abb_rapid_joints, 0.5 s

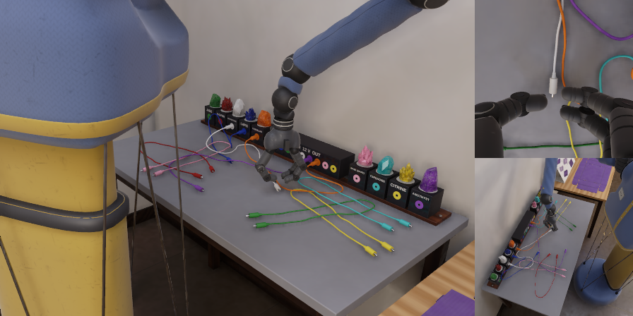R joints 79 53 -126 117 -50 -25 -156, 505 -329 38, 0 0 -100, 54 -84 0, 18, tips 0 -21 158, 15 19 160, -15 20 160. Torso joints 920. Base. Camera -837 -649 723, 86 30 -41, 34 -94 2
MoveAbsJ [78.7,52.9,-126.2,116.6,-50.5,-25.4,-156.0], vmax, fine, tool0;
g_MoveTo 17.7;
Set_thumb [0.0,-20.6,158.4];
Set_index [15.2,19.3,159.9];
Set_middle [-15.2,19.9,159.9];
Set_torso [919.8];
Set_base [0.0,0.0,0.0];

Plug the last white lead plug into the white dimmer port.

MoveAbsJ [77.7,51.0,-125.7,114.3,-49.8,-24.7,-156.0], vmax, fine, tool0;
g_MoveTo 17.8;
Set_thumb [0.0,-20.5,158.4];
Set_index [15.2,19.2,160.0];
Set_middle [-15.2,20.3,160.2];
